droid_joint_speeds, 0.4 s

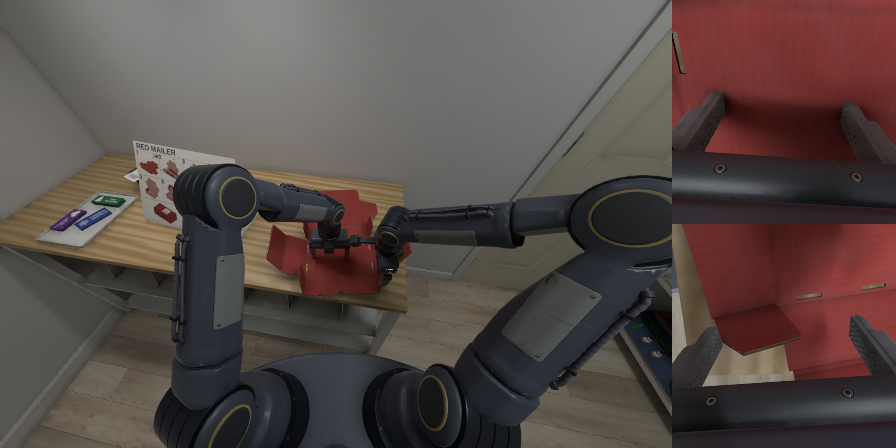R joints 11 28 34 119 -53 48 -34, 407 -134 74, 16 0 -99, 99 2 16, 110. L joints -24 51 0 91 -25 48 41, 479 19 15, 1 0 -100, -1 -100 0, 100. Torso joints 457. Base. Head 0 49. Camera 48 -1 668, 66 0 -75, 0 -100 0

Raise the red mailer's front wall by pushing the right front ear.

[0.01, 0.00, 0.01, -0.06, 0.04, 0.04, -0.06, 0.00, 0.00, 0.01, 0.00, 0.00, 0.00, -0.01, 0.00, 0.09, 0.000, 0.000, 0.000, 0.000, 0.00, 0.00]
